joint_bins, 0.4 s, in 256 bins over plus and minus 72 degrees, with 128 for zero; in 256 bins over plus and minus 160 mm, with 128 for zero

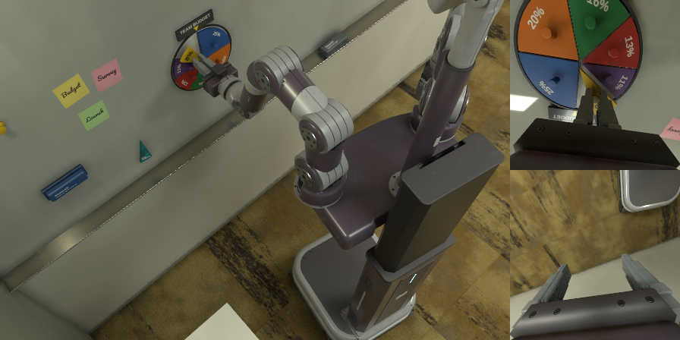R joints 49 41 39 88 0 12 -49, 296 -459 853, 0 0 -100, 0 100 0, 94. L joints 9 -1 62 97 3 -69 -2, 559 279 1184, 98 21 0, -21 98 2, 13. Torso joints 799. Base. Camera -430 583 2237, 47 -21 -86, -49 -87 -6

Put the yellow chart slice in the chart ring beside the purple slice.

128 128 128 128 128 128 128 255 128 130 127 125 128 129 128 32 128 128 128 128
